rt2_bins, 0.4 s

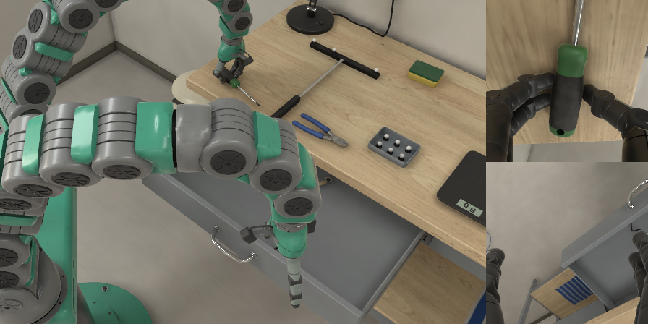R 586 -366 365, 0 0 -100, -4 100 0, 126, tips 0 -75 146, 12 74 147, -12 74 147. L 624 415 171, -6 10 -99, -85 -52 0, 26, tips 0 22 145, 12 -19 147, -12 -22 146. Camera 395 -847 1236, 14 64 -75, 98 -20 2

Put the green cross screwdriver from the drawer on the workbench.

0 128 128 128 128 128 128 0 128 128 128 128 128 128 128 128 128 128 128 128 128 128 128 187 128 138 130 128 118 130 128 119 129
